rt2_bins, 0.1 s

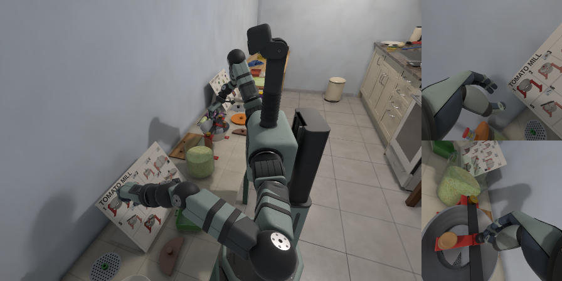R 310 -450 980, 1 0 -100, 87 50 1, 0, tips 13 37 102, 19 44 104, 5 45 103, -8 34 55. L 522 304 1102, 49 -13 -86, -83 23 -51, 30, tips 13 -18 105, 20 -61 105, 5 -61 105, -8 -34 55. Base. Camera 190 714 1629, 11 -81 -57, -99 -9 -5

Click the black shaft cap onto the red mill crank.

0 128 128 125 128 128 128 255 129 138 124 126 124 126 128 123 126 128 128 127 128 128 128 128 128 128 158 128 128 128 128 128 128 128 128 128 128 128 128 128 128 128
